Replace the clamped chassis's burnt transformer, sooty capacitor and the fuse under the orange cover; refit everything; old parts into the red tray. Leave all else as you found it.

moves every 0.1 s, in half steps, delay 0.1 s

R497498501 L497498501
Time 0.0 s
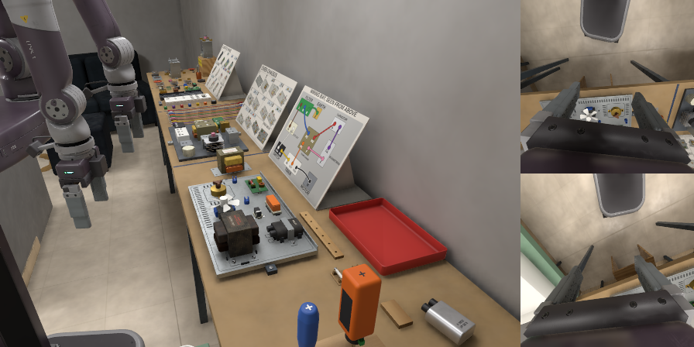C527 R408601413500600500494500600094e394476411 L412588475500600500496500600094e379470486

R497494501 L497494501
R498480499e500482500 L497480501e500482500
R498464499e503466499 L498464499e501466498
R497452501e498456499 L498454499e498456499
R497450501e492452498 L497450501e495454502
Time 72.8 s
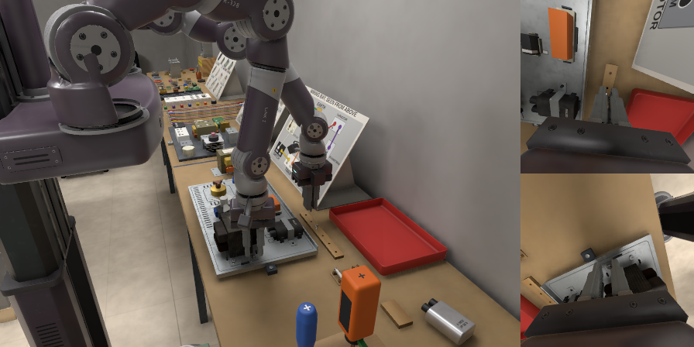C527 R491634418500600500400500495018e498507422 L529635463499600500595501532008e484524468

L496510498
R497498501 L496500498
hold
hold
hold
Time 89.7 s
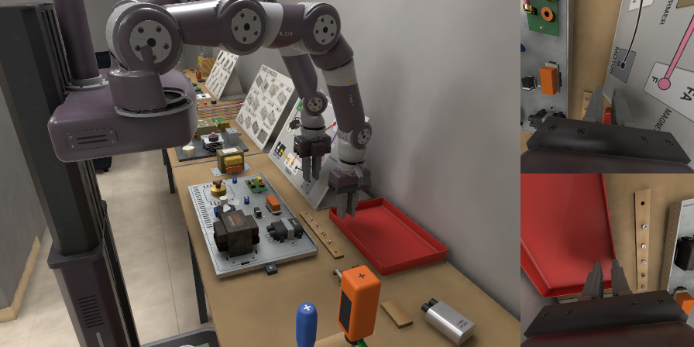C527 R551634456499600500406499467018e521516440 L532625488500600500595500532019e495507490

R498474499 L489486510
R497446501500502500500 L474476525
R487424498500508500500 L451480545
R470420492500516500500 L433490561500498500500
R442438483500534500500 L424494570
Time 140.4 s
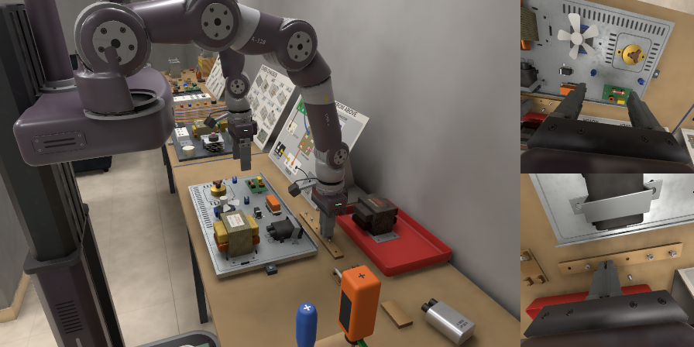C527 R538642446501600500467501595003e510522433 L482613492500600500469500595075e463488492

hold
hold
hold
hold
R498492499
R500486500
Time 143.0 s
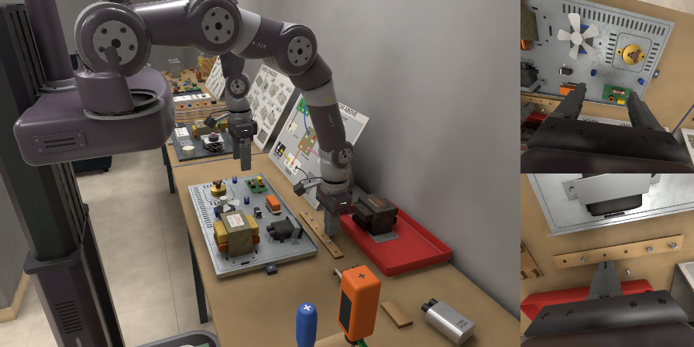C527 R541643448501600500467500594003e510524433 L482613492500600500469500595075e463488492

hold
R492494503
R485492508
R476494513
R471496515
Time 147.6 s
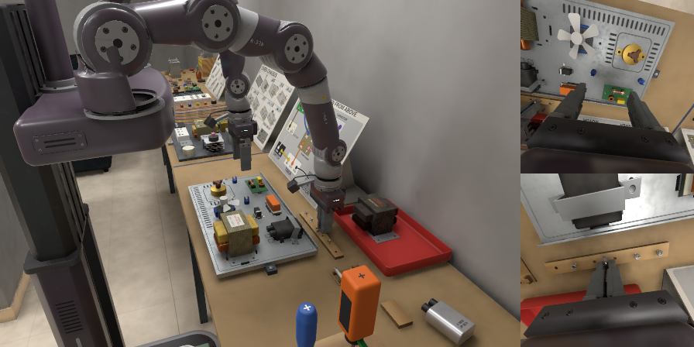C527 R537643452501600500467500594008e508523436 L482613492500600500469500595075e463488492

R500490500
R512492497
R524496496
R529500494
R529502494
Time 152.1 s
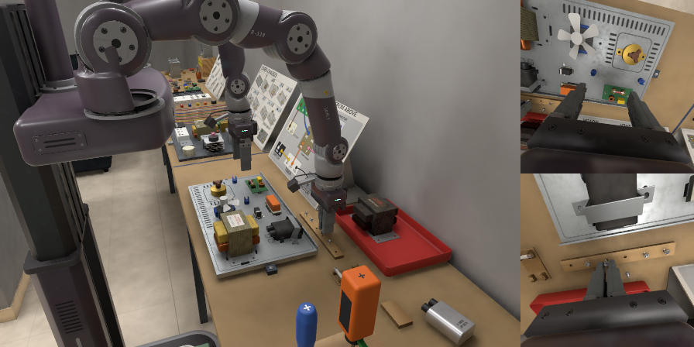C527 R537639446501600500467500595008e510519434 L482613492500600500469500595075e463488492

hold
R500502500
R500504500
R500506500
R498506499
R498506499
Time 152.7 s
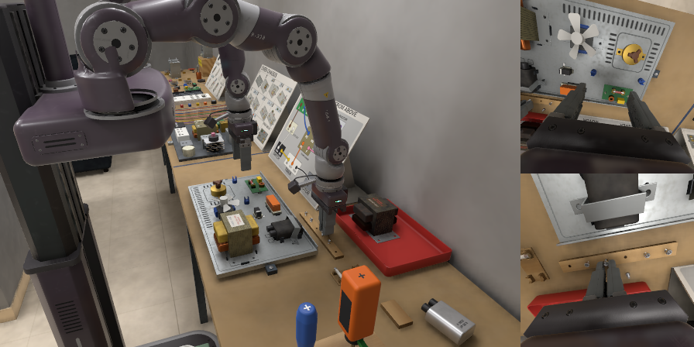C527 R537641446501600500467500595008e510520434 L482613492500600500469500595075e463488492

R498504499
hold
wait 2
R498500499
R498500499500500500511
hold
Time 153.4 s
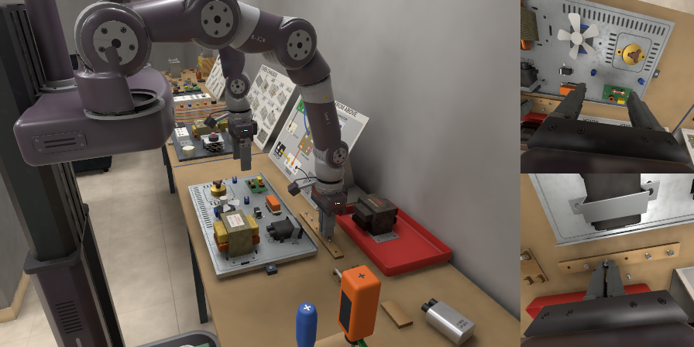C527 R537642446501600500467500594008e510521433 L482613492500600500469500595075e463488492

hold
hold
R497496501
R498484504
R500472509
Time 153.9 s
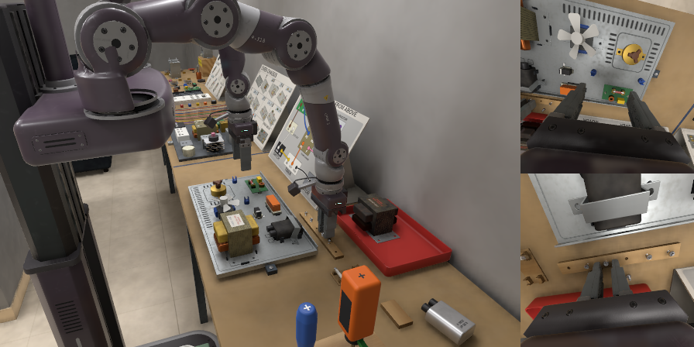C527 R537642446501600500467500595019e510521433 L482613492500600500469500595075e463488492

R506476525
R509490540
R510496543
R509496537
R505496522
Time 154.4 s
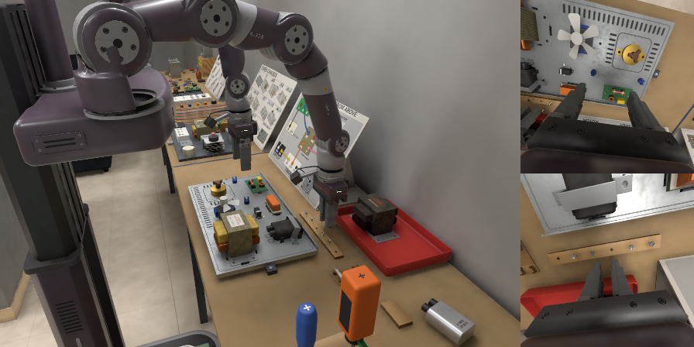C527 R539638454501600500467501594019e508520437 L482613492500600500469500595075e463488492

hold
hold
R498498499
R498500499
R498510499
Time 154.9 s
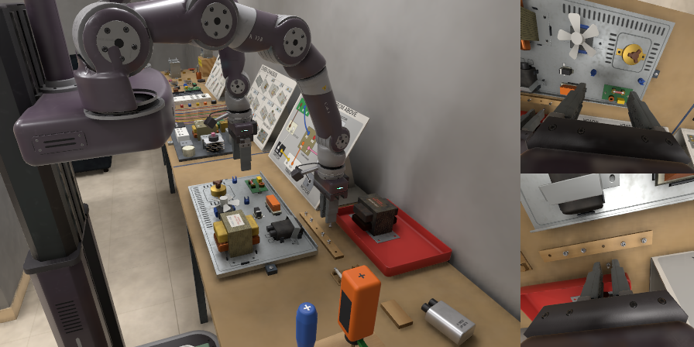C527 R540637457501600500467500595019e507521439 L482613492500600500469500595075e463488492

R498520499
R498520499
R498516499
R498508499
hold
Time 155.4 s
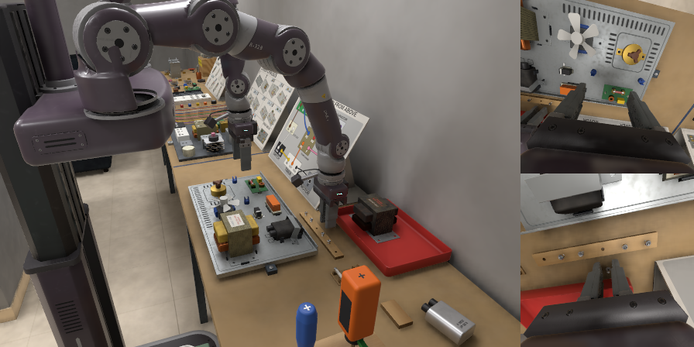C527 R540642457501600500467500595019e507526439 L482613492500600500469500595075e463488492

hold
R496498500500500500481
hold
R498498499
hold
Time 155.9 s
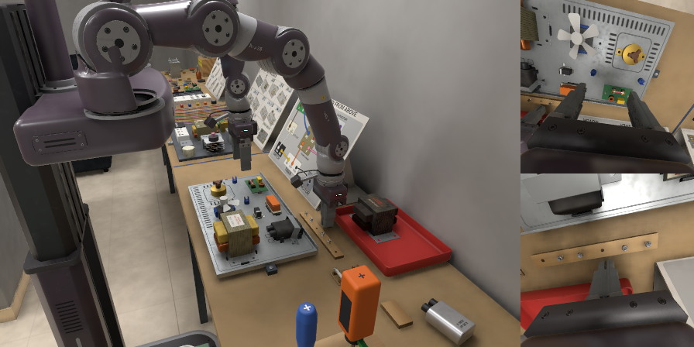C527 R540642457501600500467500595002e507526439 L482613492500600500469500595075e463488492

hold
hold
R492496494
R484494488
R478496481
R473498478
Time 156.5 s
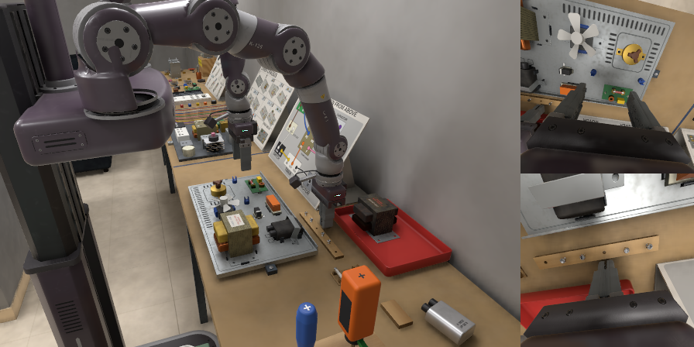C527 R538642456501600500467500595003e507524438 L482613492500600500469500595075e463488492

R477498482
R486498491
R488498497
R487498496
R483500494
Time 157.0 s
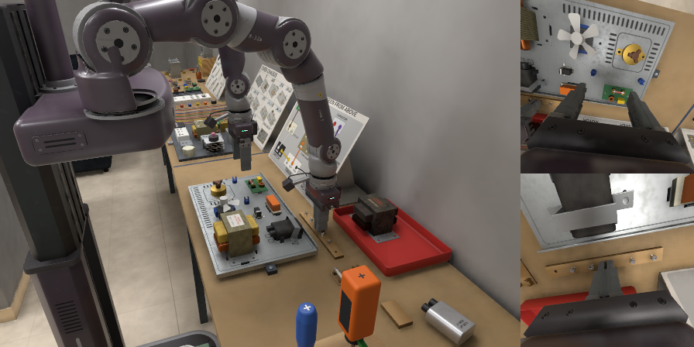C527 R534642452502600500467500595003e507521438 L482613492500600500469500595075e463488492

R480500495
R480500495
R482500496
R483500494
R483498494
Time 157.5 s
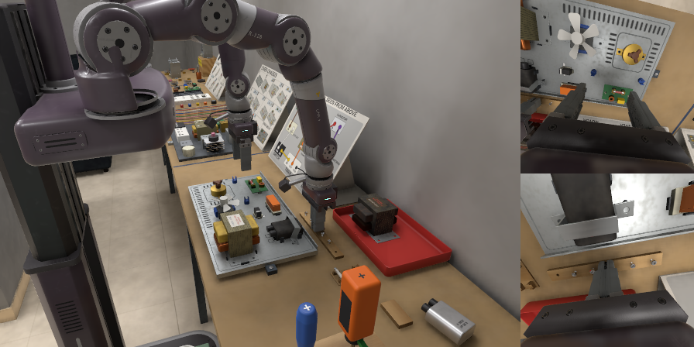C527 R532642452502600500467500595003e507520438 L482613492500600500469500595075e463488492

R482500496
R482502496
R485502495
R487500496501498503513
R487500496
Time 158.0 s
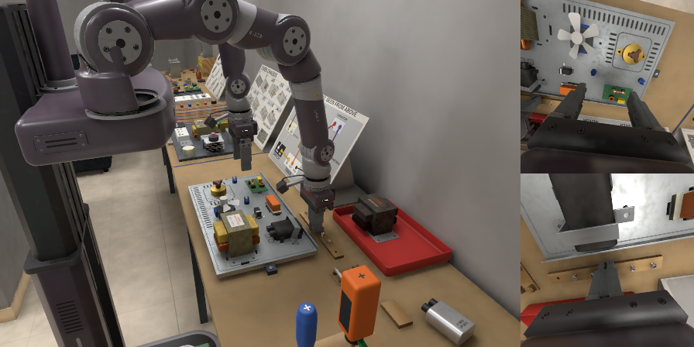C527 R531643451503600501467500595003e507520438 L482613492500600500469500595075e463488492

R488498497498500504500
R498498499
R500498500
R502492501
R502486501
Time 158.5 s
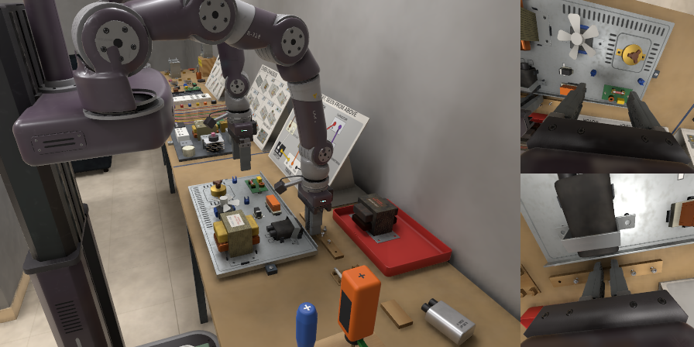C527 R529643451501600500467500594016e507520438 L482613492500600500469500595075e463488492

R512490503
R523496507
R529498509
R529498509
R517498506
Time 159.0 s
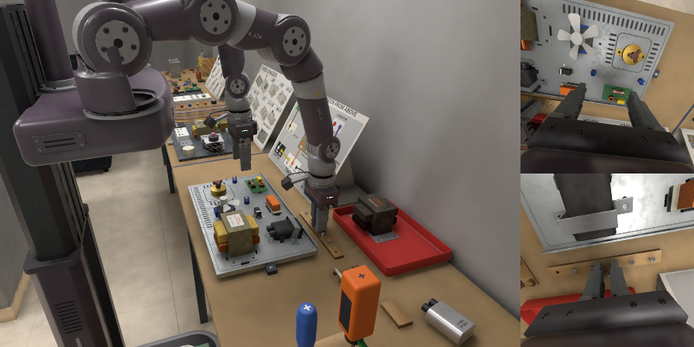C527 R534641452501600500467500594016e507521438 L482613492500600500469500595075e463488492

hold
hold
hold
R494498499
R492500498
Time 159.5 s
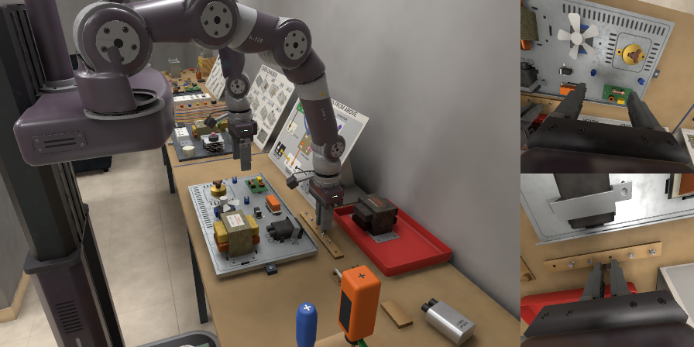C527 R537641453501600500467500594016e508522437 L482613492500600500469500595075e463488492

R494506499
R496510500
R498506499
R498500499
hold
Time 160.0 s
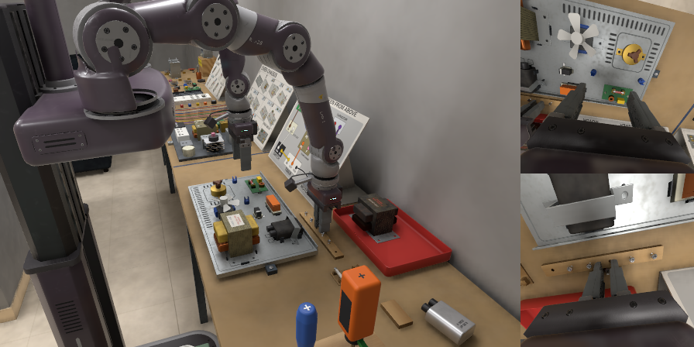C527 R536643453501600500467500594016e507523438 L482613492500600500469500595075e463488492

R498498499500500500484
hold
hold
hold
hold
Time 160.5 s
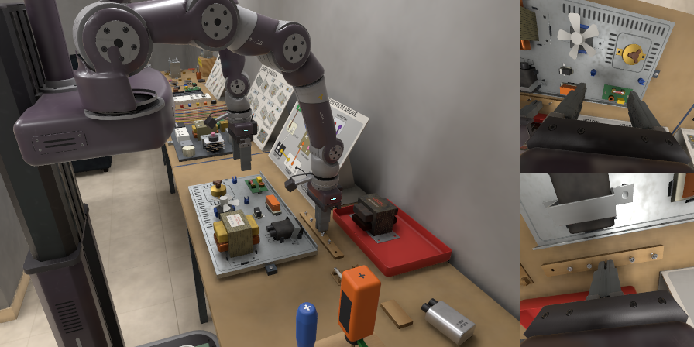C527 R536643453501600500467500594002e507523438 L482613492500600500469500595075e463488492

hold
R495494497
R491492496
R491494496
R491496496
R488498497
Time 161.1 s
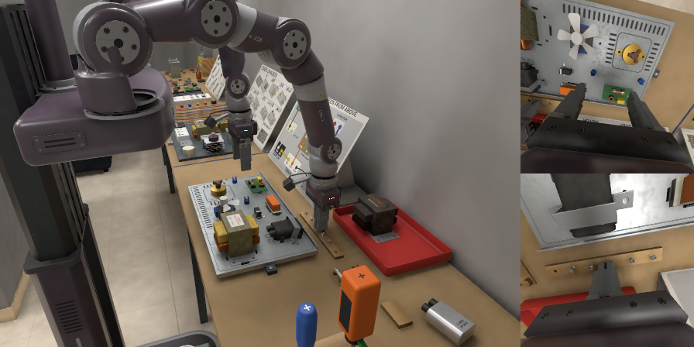C527 R535642453501600501467500594002e507522438 L482613492500600500469500595075e463488492

R487498496
R485498495
R483500494499500502500
R481500493
R479500492
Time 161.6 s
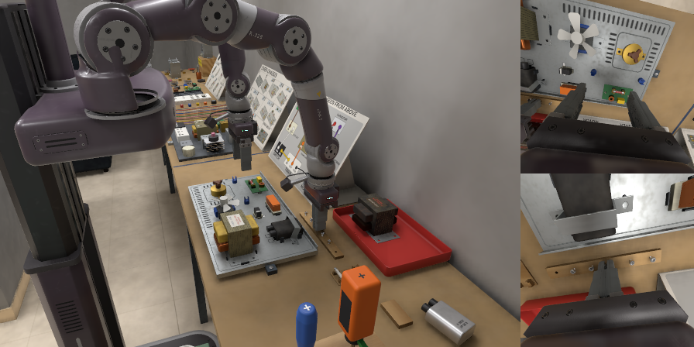C527 R533641452502600501467500594003e507520438 L482613492500600500469500595075e463488492

R481500493
R483502494
R485502495
R485502495
R489504495
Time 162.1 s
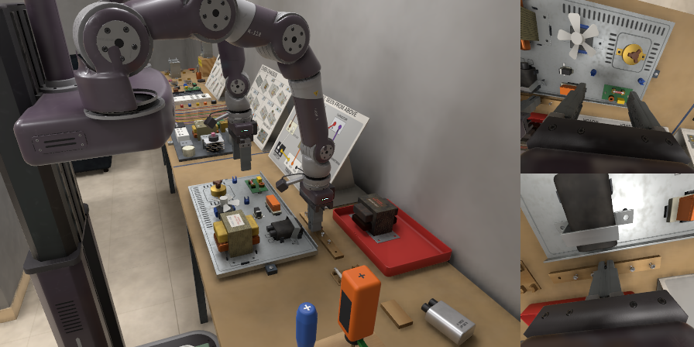C527 R530641451502600501467500594003e507519438 L482613492500600500469500595075e463488492

R491506496
R493506497
hold
hold
R496502498500500500513
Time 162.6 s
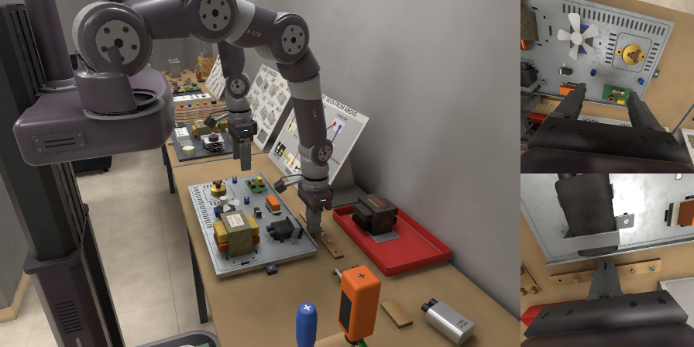C527 R529642451502600501467500594003e507520438 L482613492500600500469500595075e463488492

hold
R496502498499500502500
hold
hold
R498490499
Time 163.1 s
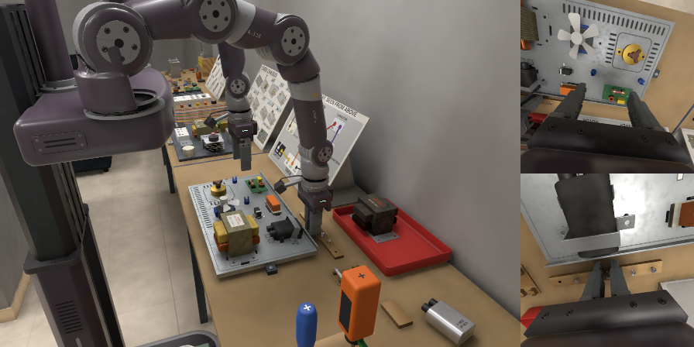C527 R529643451501600500467500594016e507520438 L482613492500600500469500595075e463488492

R500484500
R512488503
R523496507
R529498509
R527498509
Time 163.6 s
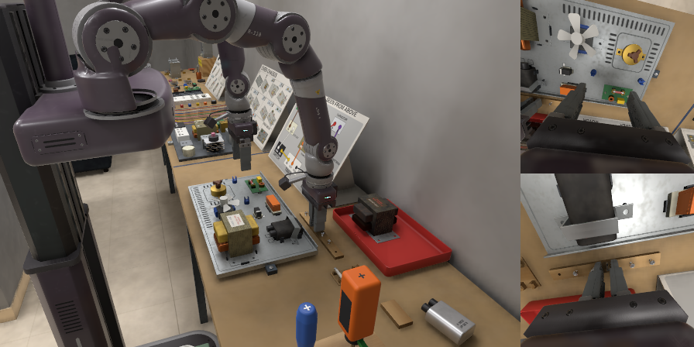C527 R533641452501600500467500594016e507519438 L482613492500600500469500595075e463488492

R515498505
R504498502
hold
hold
R500502500
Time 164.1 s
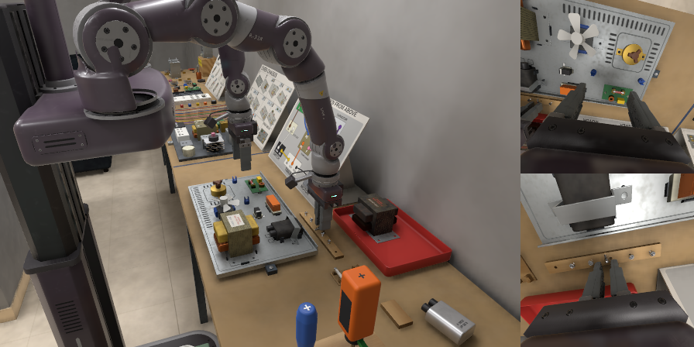C527 R536641453501600500467500594016e508521437 L482613492500600500469500595075e463488492

R502508501
R502508501
R498506499
hold
R497500501
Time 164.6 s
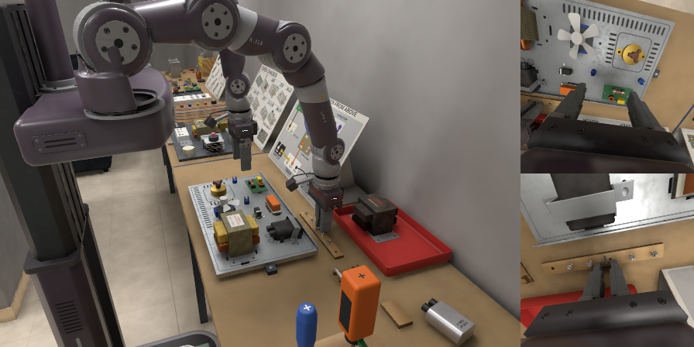C527 R536643453501600500467500594016e507523437 L482613492500600500469500595075e463488492

R497498501500500500492
R498498499
hold
hold
R498498499500500500497
R498498499500500500505
